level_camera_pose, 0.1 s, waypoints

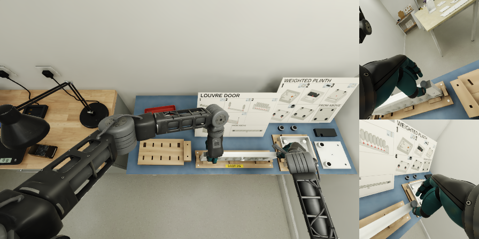R 487 742 142, 1 100 -1, 82 0 58, 31, tips 15 24 124, 24 70 125, 6 70 125, -10 40 61. L 138 741 144, -1 100 0, -14 -1 99, 31, tips 15 -24 124, 23 -69 125, 6 -70 125, -10 -42 60. Base. Head 16 67. Camera 1733, 0 92 39, 100 0 0
R622686285501600499582500558031t500500500i500500500m500500500r500500500 L534685286499600500486499599031t500500500i500500500m500500500r500500500 B500500500 E500500

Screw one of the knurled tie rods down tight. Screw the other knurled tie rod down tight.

R622686285501600500562500579032t500499500r500500503 L534685286499600500457499591032t500501500m501500501r500501504
